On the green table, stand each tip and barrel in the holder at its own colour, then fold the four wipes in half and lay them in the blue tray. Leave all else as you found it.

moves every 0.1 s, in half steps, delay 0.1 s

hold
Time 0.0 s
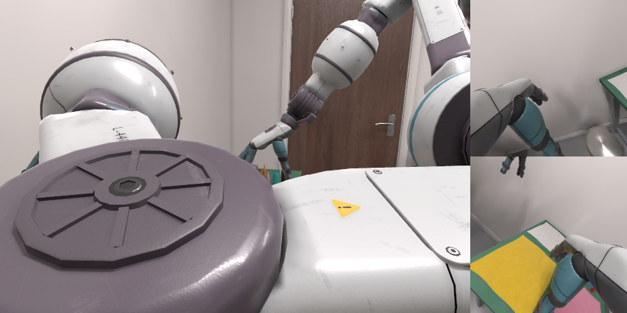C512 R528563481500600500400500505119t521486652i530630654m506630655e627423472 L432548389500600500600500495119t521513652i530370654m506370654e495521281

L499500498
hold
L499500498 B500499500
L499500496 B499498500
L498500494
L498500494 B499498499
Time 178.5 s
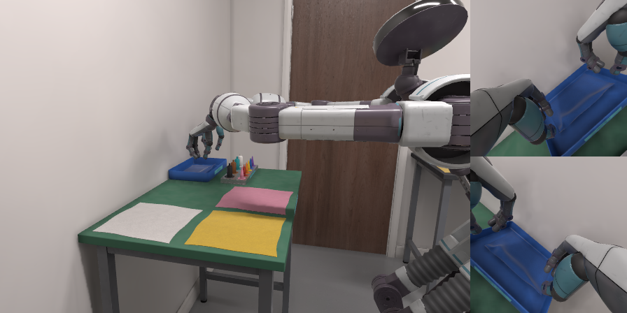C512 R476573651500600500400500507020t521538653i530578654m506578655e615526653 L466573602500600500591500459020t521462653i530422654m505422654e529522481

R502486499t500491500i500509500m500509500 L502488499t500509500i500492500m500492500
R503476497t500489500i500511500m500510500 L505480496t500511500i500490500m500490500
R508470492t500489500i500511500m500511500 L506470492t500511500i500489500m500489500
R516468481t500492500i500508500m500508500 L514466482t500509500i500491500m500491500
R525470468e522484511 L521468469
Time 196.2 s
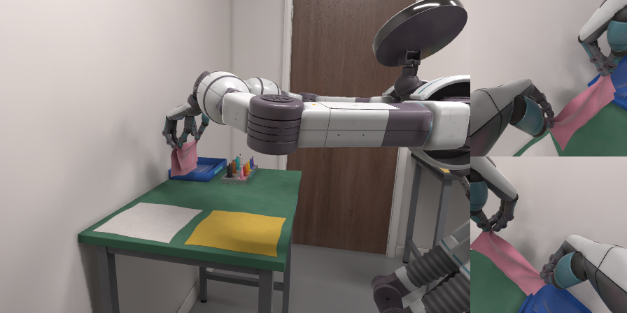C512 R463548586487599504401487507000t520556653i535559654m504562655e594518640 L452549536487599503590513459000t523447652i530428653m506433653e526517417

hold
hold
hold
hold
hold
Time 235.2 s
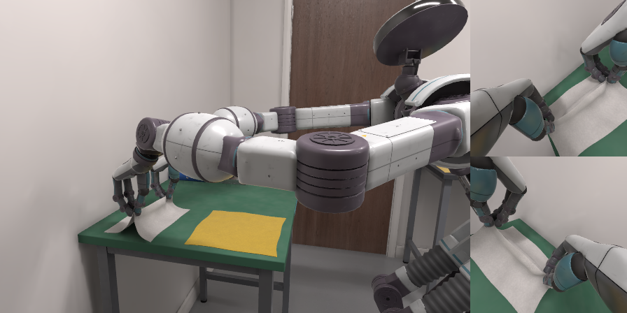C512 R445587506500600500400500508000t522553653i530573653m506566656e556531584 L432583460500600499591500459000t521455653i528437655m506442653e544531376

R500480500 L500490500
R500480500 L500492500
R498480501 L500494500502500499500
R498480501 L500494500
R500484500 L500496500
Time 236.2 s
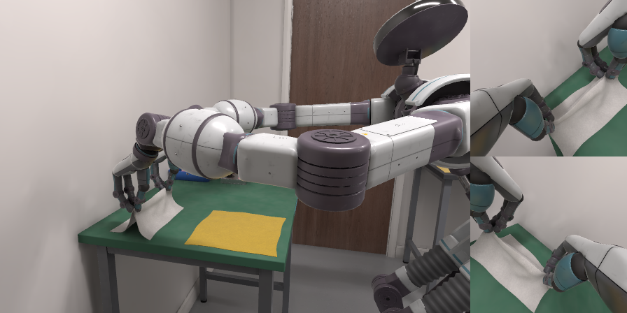C512 R445580506500600500400500508000t522553653i530573653m506566656e556527584 L432580460500600500591500459000t521455653i528437655m506442653e544531376

hold
R500496500 L500496500
R500490500 L500490500
R500484500 L502484499
R500478500501500502500 L502478499501500502500
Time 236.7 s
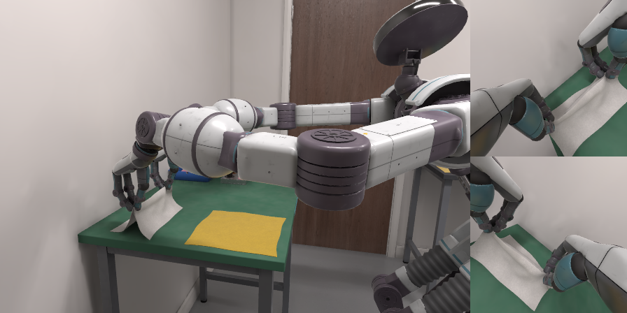C512 R445578506500600500400500508000t522553653i530573653m506566656e556527584 L432578460500600500591500459000t521455653i528437655m506442653e544530376

R498472501e498478501 L502472499
R498466501 L502468499
R498464501501498502500 L502466499
R498466501 L500466500499500502500
R498466501 L500466500
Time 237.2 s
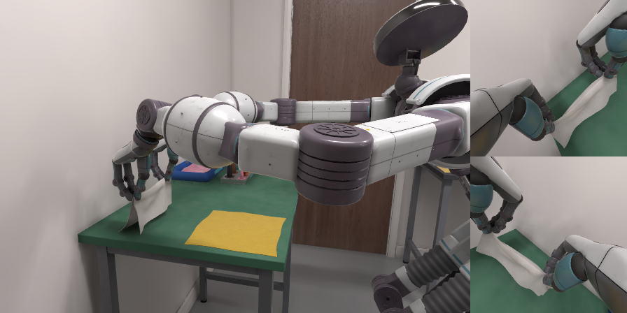C512 R444570506499600500400499507000t522553653i530573653m506566656e556522584 L433570460499600501591501459000t521455653i528437655m506442653e545528375

R498464501 L502464501501500502500
R499462504501500502500 L503462503
R500460508 L502460508
R503460518501500502500e506476515 L505460519501500502500
R505464528501500502500e508476523 L509466533
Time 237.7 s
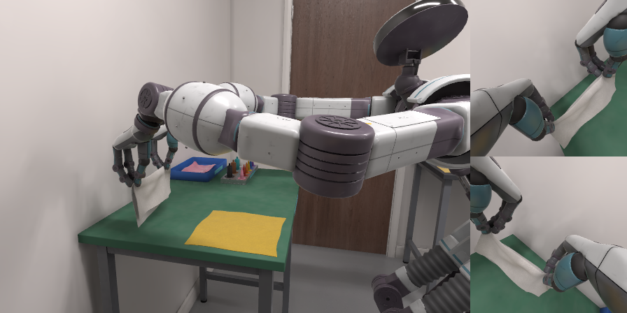C512 R444560507498600501400498507000t522553653i530573653m506566656e556518585 L433560461497600501591503459000t521455653i528437655m506442653e544524375

R507470542501500502500e514486536 L511474547501500502500
R511482555501500504500e520494549 L513484556499500504500
R512488561e522498552 L512490561
R514492565501500502500e528500557 L513492563501500502500
R514496565501500502500e527502555 L514494567501500502500
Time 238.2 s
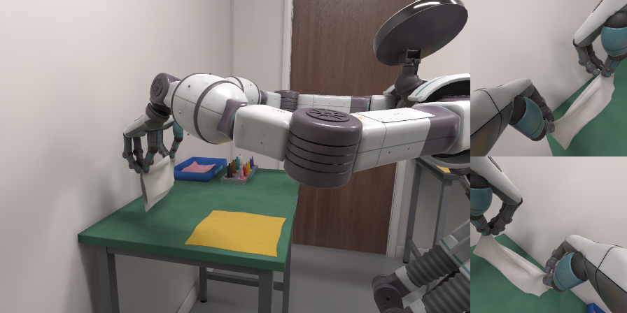C512 R446554519495600501400495507000t522553653i530573653m506566656e560514595 L436555473495600501591505459000t521455653i528437655m506442653e541522380

R514494565e526502551 L514494565501500504500
R514492565501500502500e528500550 L514494565
R514494565e530500550 L515494562501500502500
R514494565501500502500e532502549 L515494564501500502500
R514494565e534502549 L514494565501500504500
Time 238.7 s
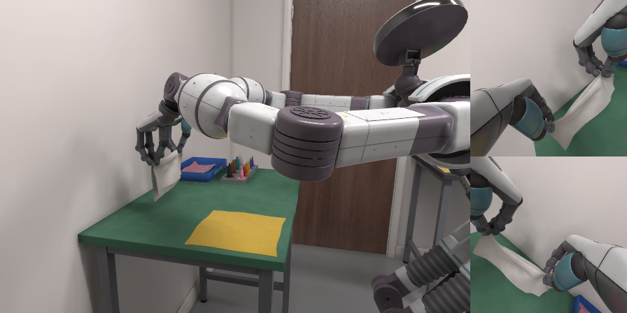C512 R450552538492600502401492507000t522553653i530573653m506566656e567515609 L440553492492600501591507459000t521455653i528437655m506442653e536522388

R514494565501500502500e531502543 L514494565
R514494565e532502543 L513496563501500502500
R514492565501500502500e532500541 L514492565
R514496565501500502500e537502544 L515494564501500502500
R514496565e533502539 L514494565501500504500
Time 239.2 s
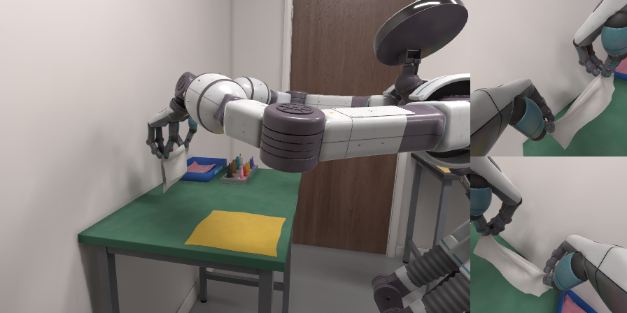C512 R454551554491600503401490507000t522553653i530573653m506566656e576515621 L443552508491600502591509459000t521455653i528437655m506442653e532521399

R514494565501500502500e533502537 L514496565
R513492563e535502536 L512494561501500504500
R514496560501500502500e532502533 L514496558
R511494555501500502500e534502532 L513494555
R509494549e528502526 L511496549501500502500
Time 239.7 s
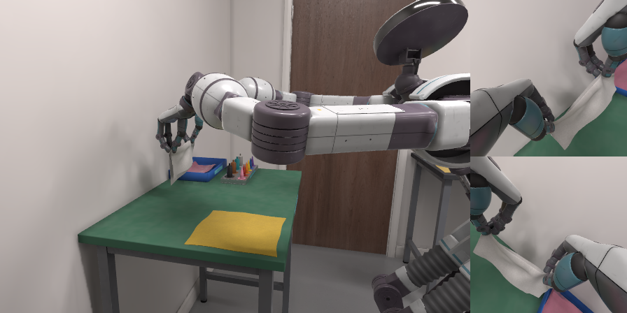C512 R458549573488599503401488507000t522553653i530573653m506566656e585516631 L447550526488599503590512459000t521455653i528437655m506442653e528520410

R509496541501500502500e525500522 L509496541
R508496537 L508494535
R507498531 L506498529501500502500
R505496526 L504498524
R502498516501500502500 L503500518
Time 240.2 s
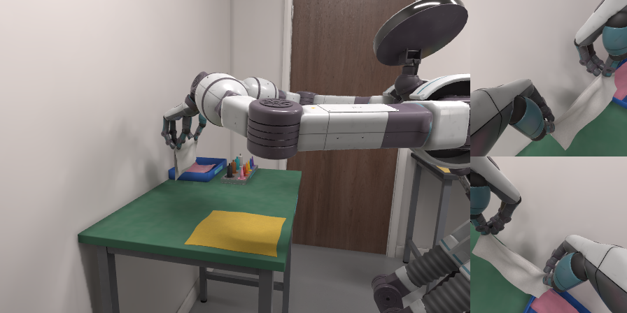C512 R460548583487599503401487507000t522553653i530573653m506566656e591516637 L449549536487599503590514459000t521455653i528437655m506442653e526519418

R503498512 L503498512
R502500506
hold
hold
hold
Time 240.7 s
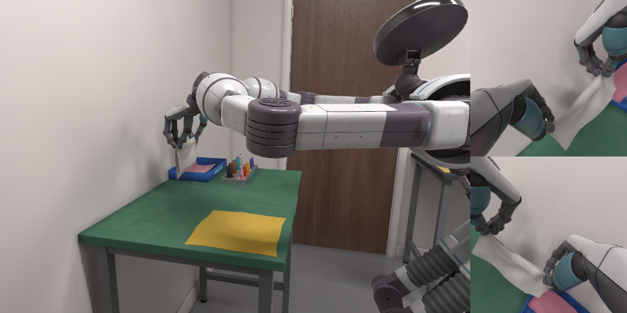C512 R460548585486599503401486507000t522553653i530573653m506566656e593516638 L450548538486599503590514459000t521455653i528437655m506442653e525519420

hold
hold
hold
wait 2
R499500504 L499500504
R501500510 L499500511501500502500
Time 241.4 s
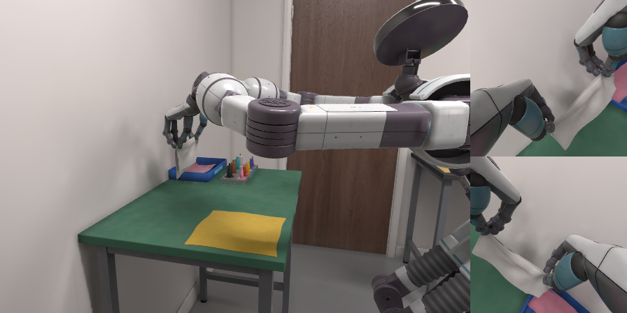C512 R460548585486599503401486507000t522553653i530573653m506566656e593516638 L450549538486599503590514459000t521455653i528437655m506442653e525519420

R500500516501500502500 L498500517
R499500521 L499500521501500502500
R499500525501500504500 L499500525501500504500
R498500530501500504500 L498500530501500504500
R499500535501500504500 L499500535501500504500
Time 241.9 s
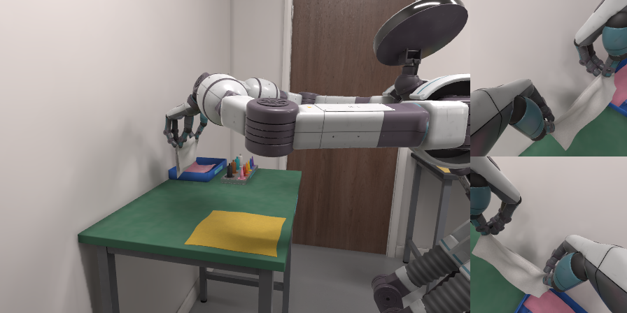C512 R460548589485599504401485507000t522553653i530573653m506566656e595517640 L450549542485599504590515459000t521455653i528437655m506442653e524519424

R499500542500500506500e519500516 L499500542502500506500
R499502548500500508500e521500517 L499500548502500508500
R498500552502500508500 L498500552502500508500
R497498557502500508500 L497498557502500508500
R498502561502500508500 L498504561502500508500
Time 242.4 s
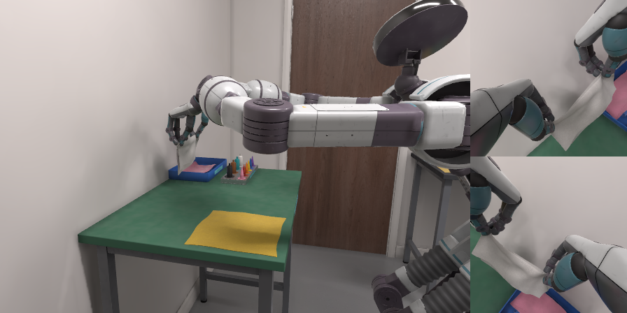C512 R459548601479598505402479507000t522553653i530573653m506566656e600518644 L449548555480598505589521460000t521455653i528437655m506442653e523519434

R498502563502500508500 L498502563500500508500
R497500565502502508500e525502516 L498500563502500508500
R497500563500502508500 L498498563503500510500t503476491
R498498561502500508500 L498502561503500510500
R498500561502500508500 L496500561503500510500
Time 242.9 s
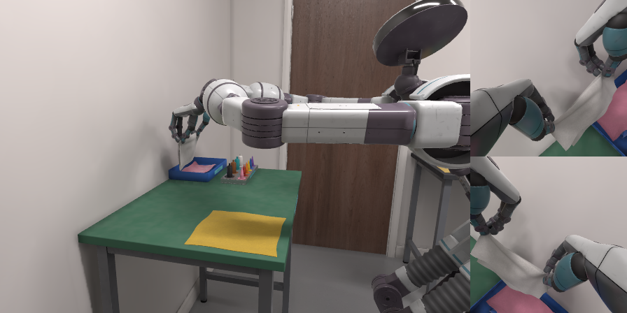C512 R458548618473596507404473507000t522553653i530573653m506566656e607520648 L448549572473596507587527460000t521455653i528437655m506442653e523519448

R498500563503500510500 L496500561502500508500
R498502563503500510500e522504513 L498502563502500508500
R497502563502500508500e517498510 L498502563503500510500
R496500561502500508500 L498500561503500510500
R498500561502500508500 L495500559503500510500
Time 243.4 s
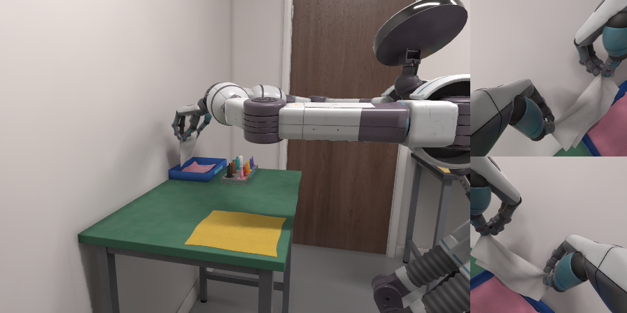C512 R457548633467594509406466506000t522553653i530573653m506566656e612521651 L447549587467594508586533460000t521455653i528437655m506442653e525519464

R496504555503500510500 L497502557503500510500
R495508551503502510500 L495508551503500510500
R491516542502502508500 L490516540503500510500
R487518535502500508500 L488520532502502508500
R486520525502500506500 L486522525502500506500e509500526
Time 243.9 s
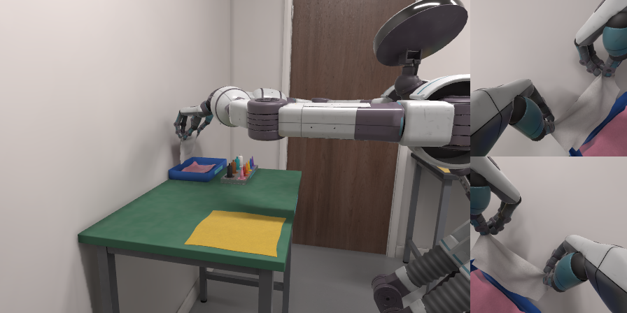C512 R456549649460591510409459506000t522553653i530573653m506566656e615524653 L445550602460591510583541461000t521455653i528437655m506442653e528520478

R487522520502500506500 L487520520502500506500e507488525
R490524515502500506500 L490520517502500506500e507494517
R491524513502500506500 L493524512502500506500
R494522508 L492526508
R495524504 L495524504
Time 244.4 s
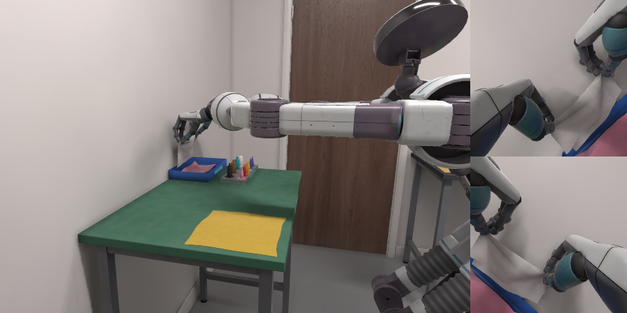C512 R453555655455589511411455505000t522553653i530573653m506566656e614528652 L442555608455589511580545461000t521455653i528437655m506442653e530520484

R498524501 L499522502
R500520500 L500520500
R501512502
L500504500
hold
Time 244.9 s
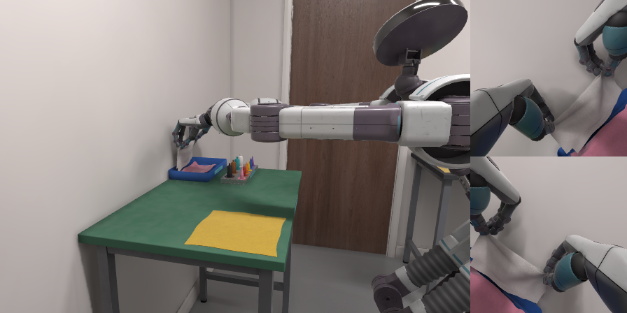C512 R452561656454588512411454505000t522553653i530573653m506566656e614530652 L441561609454588511580546462000t521455653i528437655m506442653e530523485

hold
hold
R500510500 L500510500
R500518500e500500500 L500520500
R500524500 L502524499
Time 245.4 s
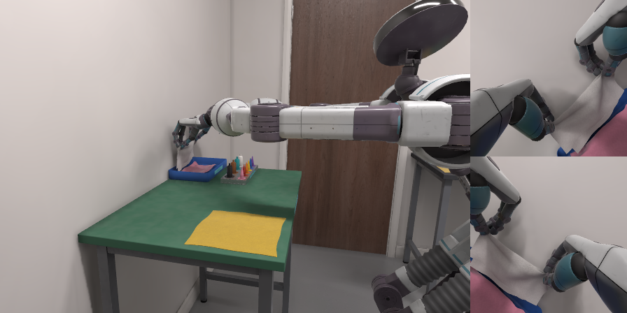C512 R452561656454588512412454505000t522553653i530573653m506566656e614530652 L441562609454588511580546462000t521455653i528437655m506442653e530523485

R502520499 L502522499
R508522498499500496500 L506520498499500498500
R512516497498500494500 L510516497500500494500
R515512496498500492500 L515512496500500492500
R517512495497500490500 L517510495497500490500
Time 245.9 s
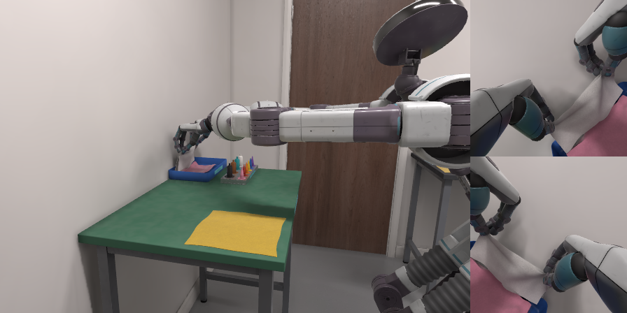C512 R453567655456589511411455505000t522553653i530573653m506566656e615531652 L442568609456589511580545461000t521455653i528437655m506442653e530526484

R517510495497500490500 L517512495497500490500
R515512496498500492500 L515512496498500492500
R515514496498500492500 L515514496497500490500
R515514496497500490500 L515514496497500490500
R515514496497500488500 L515516496497500490500
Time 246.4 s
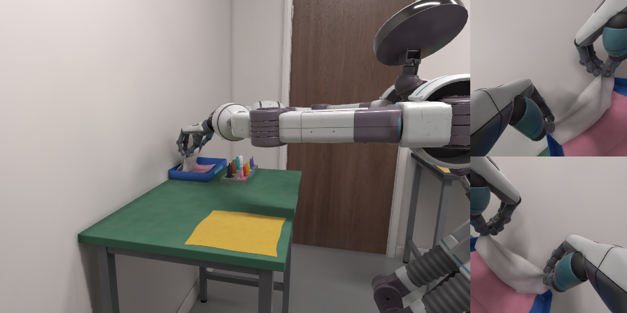C512 R458571654463593509407463506000t522553653i530573653m506566656e616531653 L447571607464593510584537461000t521455653i528437655m506442653e530526483

R515516496497500488500 L515516496497500488500
R515516496497500490500 L515516496497500488500
R515516496497500490500 L516516498497500490500
R515516496497500490500 L516518498497500490500
R514516496497500490500 L514518496497500490500
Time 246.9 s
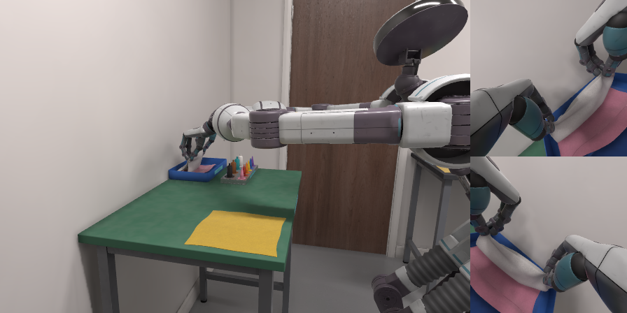C512 R462575653471596507405471507000t522553653i530573653m506566656e617531653 L451576606472596507587529460000t521455653i528437655m506442653e530527482

R514516496497500490500e498492501 L513516494497500490500
R515518496497498488500 L514516496497500490500
R515516496497498488500 L515516496497500488500
R515518496497500488500 L515516496497500488500
R514516496497500488500 L514516496497500488500
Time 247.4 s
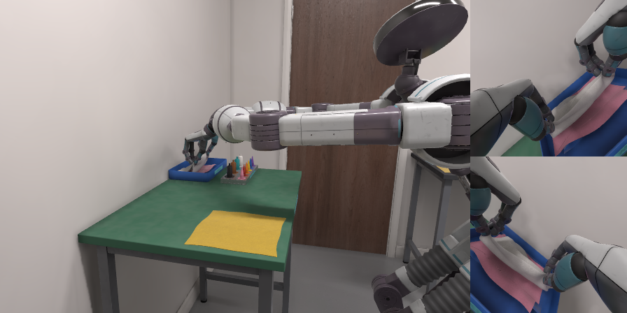C512 R467580652482598504402481507000t522553653i530573653m506566656e617530653 L456581605482598505589519459000t521455653i528437655m506442653e530529483

R514516496497500490500 L512516497497500490500
R512514497498500492500 L512514497498500492500
R512514499498500492500 L514514496498500494500
R512514497498500494500 L512514497498500494500
R512514497498500494500 L512514497498500492500
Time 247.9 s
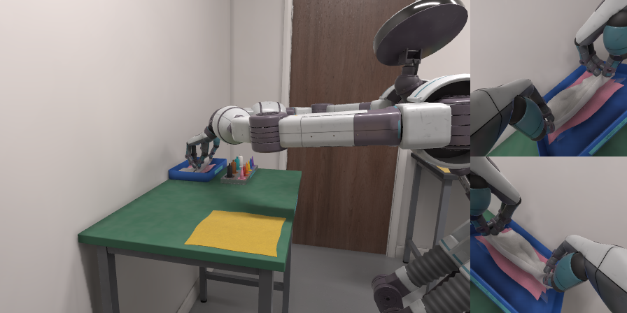C512 R471584651490599502401490507000t523553653i530573653m506566656e617530653 L460585604489599503591511459000t521455653i528437655m506442653e530530483

R510514497500500492500 L510512497498500492500
R510512497498500492500 L510512499498500492500
R507510496498500494500 L508512498498500494500
R506508500499500496500 L506508498499500496500
L504504499
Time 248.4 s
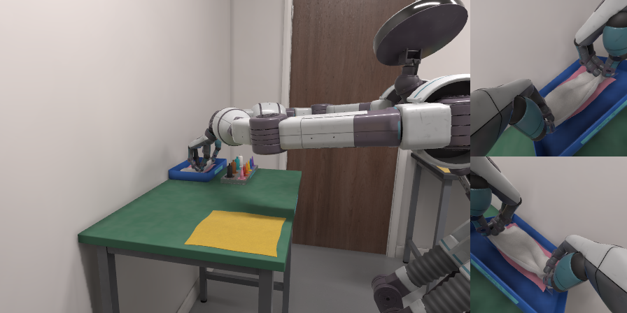C512 R474587650495600501400495508000t523553653i530573653m506566656e616531653 L463588603495600501591505459000t521455653i528437655m506442653e530531483

hold
R500500500
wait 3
Rt499502498
Rt498494500
Rt498493500
Rt498492500
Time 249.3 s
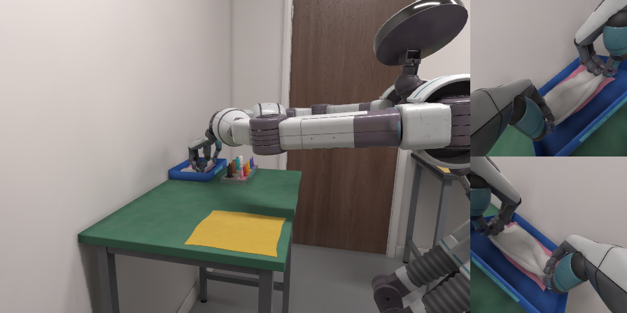C512 R474588650496600501400496508000t522551653i530571653m506564655e616531653 L463589603496600501591504459000t521455653i528437655m506442653e530532483

Rt497491500
Rt496490500
Rt496488500
Rt497489500
Rt499493500
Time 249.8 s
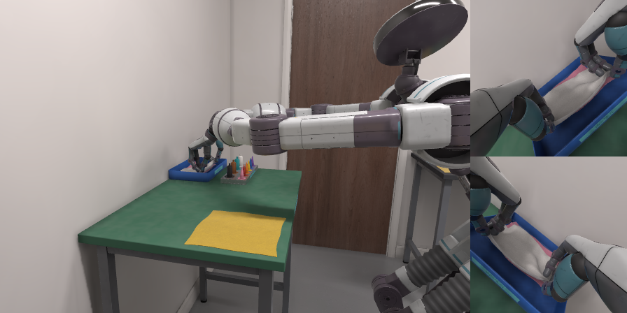C512 R474588650496600501400496508005t519534654i530564650m507555651e616531653 L463589603496600501591504459000t521455653i528437655m506442653e530532483

hold
hold
hold
Lt498512500
hold
Lt497513501
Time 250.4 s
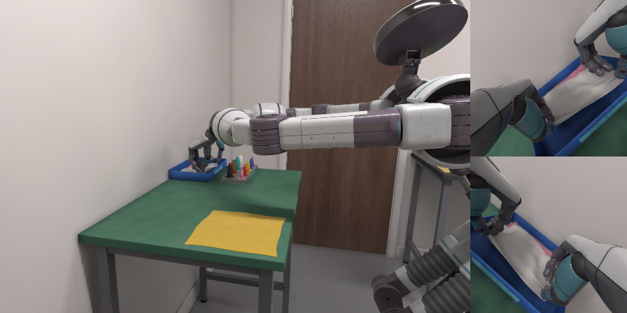C512 R474588650496600501400496508012t518528653i530564650m507555651e616531653 L463589603496600501591504459000t520460653i528441653m506444652e530532483

Lt498509500
hold
hold
hold
hold
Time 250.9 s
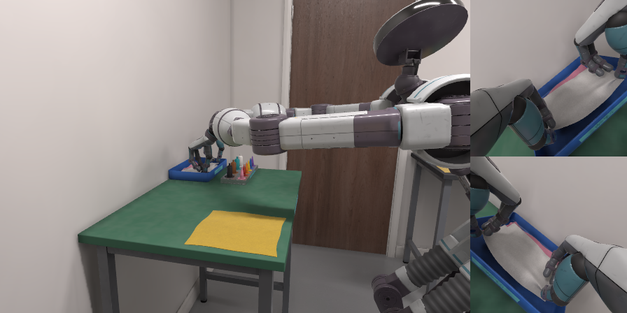C512 R474588650496600501400496508012t518528653i530564650m507555651e616531653 L463589603496600501591504459002t518473653i528453648m507447650e530532483

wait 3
Lt499507500i500495502m500494501
hold
Li500495502m500496500
Li501495502m500500498
Li501495501m500502497
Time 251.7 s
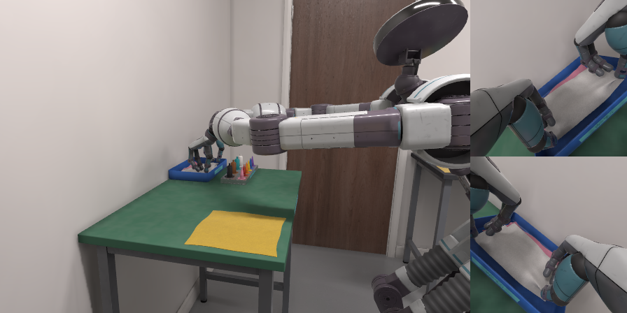C512 R474588650496600501400496508012t518528653i530564650m507555651e616531653 L463589603496600501591504459014t516479653i528448650m507442651e530532483

Li501495501m500502497
Li501494501m500502497
Li501494501m500502497
Lm500502497
Li500500499m500502497
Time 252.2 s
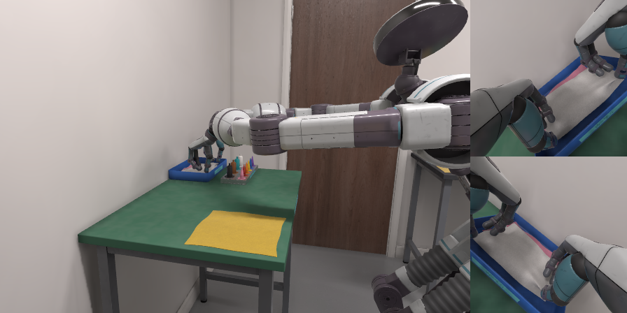C512 R474588650496600501400496508012t518528653i530564650m507555651e616531653 L463589603496600501591504459017t516480653i530440651m507445646e530532483

Li500502498m500501497
Li499503498m500501497
Lt500499500i500503498m501501497
R500496500 L497500503i500503498m501502497
R500494500 L493500506i500502498m501502496
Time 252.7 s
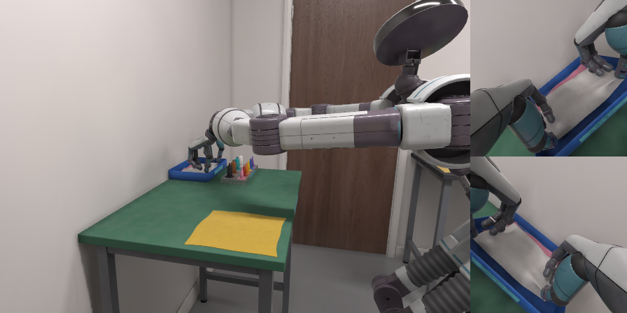C512 R474588650496600501400496508012t518528653i530564650m507555651e616531653 L463589603496600501591504459014t517479653i530442649m507448640e530532483

R500490500499500498500 L488500509i500502498
R500486500 L485500512i500502498m500501497
R498480501 L484500517i500502498m500501497
R499478502 L482500517i500502498m500501497
R499476502499500498500 L482500517i500502497m500501497
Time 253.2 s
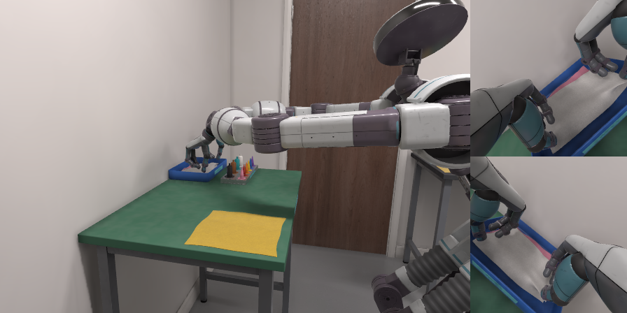C512 R474584650497600500400497508012t518528653i530564650m507555651e616530653 L460589607497600501591503459011t517479653i530446645m508450635e532531488

R498474501e496482499 L481500515500500500500i500502497
R498474501501500498500 L483504515i499502497
R499474502 L486506510i499503497
R498478501499500498500 L491508506t500501500i500503497
R498478501 L493510504i500503497
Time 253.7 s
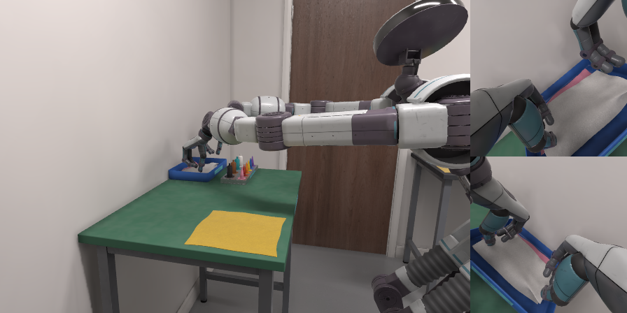C512 R474578650499600501400499508012t518528653i530564650m507555651e615526652 L456590610497600501591503459008t517479653i529449641m508451633e536531497

R498480501499500498500 L495510504
R498482501 L495510504
R498488501 L497508503
R500492500 L499508502
hold
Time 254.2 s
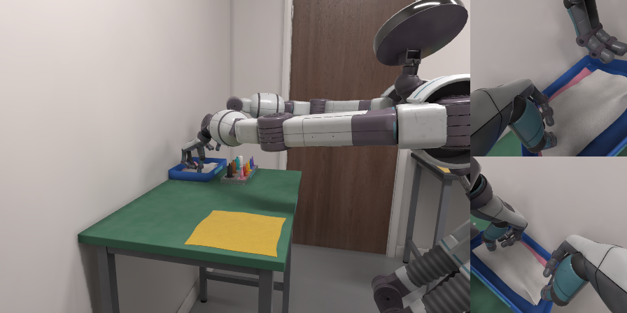C512 R473573651500600500400500508012t518528653i530564650m507555651e614525652 L454592611497600501591503459008t516480653i529452638m508451633e538532499

R500498500 L498502501
hold
hold
L504500499
L507502496
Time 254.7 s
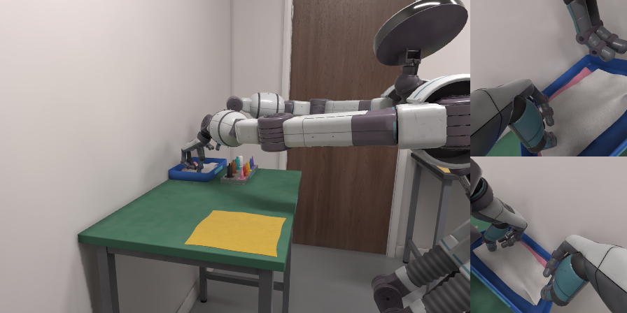C512 R473573651500600500400500508012t518528653i530564650m507555651e614524652 L454593611497600501591503459008t516480653i529452638m508451633e538532500

L507502494
L509502495
L509502495
L509502495
L509502494
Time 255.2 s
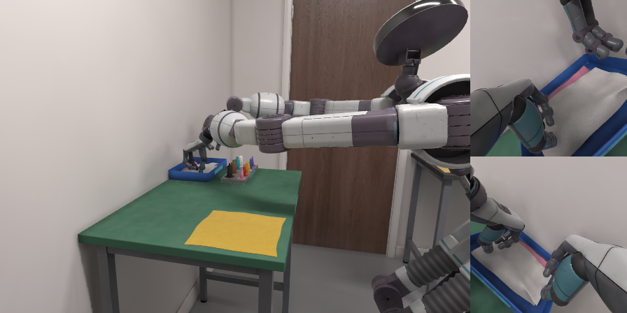C512 R473573651500600500400500508012t518528653i530564650m507555651e614524652 L456593610497600501591503459008t516480653i529452638m508451633e536533496

L509502495
L509502495
L509502495
L507502496
L507502496
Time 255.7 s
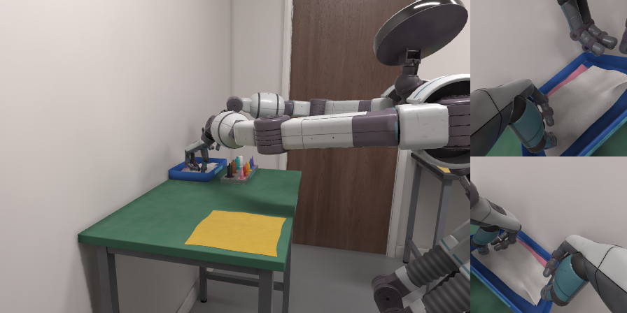C512 R473573651500600500400500508012t518528653i530564650m507555651e614524652 L459594608497600501591503459008t516480653i529452638m508451633e535533493

hold
hold
hold
R500494500t504512500i500512505m499517504 L500494500t505486500i502477513m498475518
R502490499t504508500i500516505m499523504 L501486498t505490500i501473514m498466521
R504488499t503503500i500517503m500518502 L501476496t504495500i500465513m499468515
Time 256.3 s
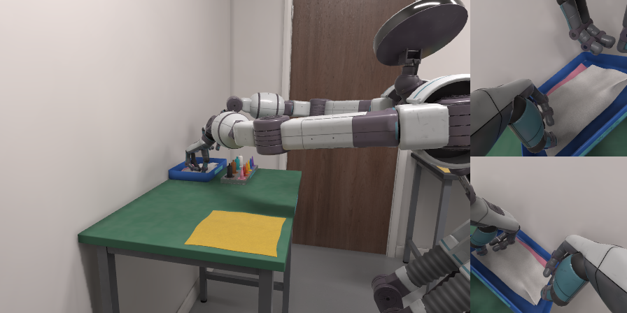C512 R473573651500600500400500508013t518530654i530567651m506558652e614524652 L459594608497600501591503459010t517477653i530448642m507447637e534533492

R504488499t501494500i500513501m500517501 L501468496t501505500i499474505m500481506
R504488499t500490500i500511500m500515501 L502462493499500498500t500509500i499480502m500485502
R504488499499500498500t500489500i500511500m500516501 L502458491e495488489
R502488501t500491500i500508500m500511500 L502456491e494484491
R502490499 L502456491499500498500i500499500e494480493
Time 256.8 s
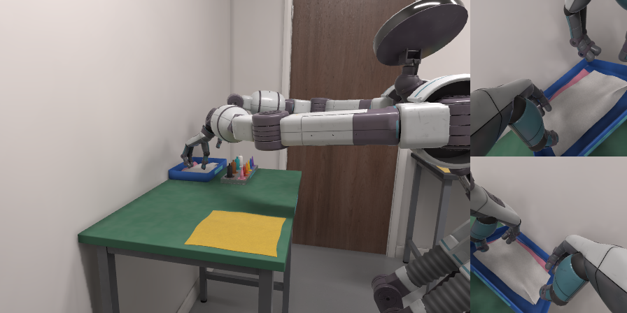C512 R474569650500600500400500508042t521527654i530590655m506589655e614523652 L460585606497600501591503459051t521478653i530406654m506407654e533529489

R504490499i500502500 L500456492m500499500
R504488499 L502456493499500498500
R505484495 L504454491e494466491
R509482487 L503454487499500498500e492464488
R512486474 L505454474
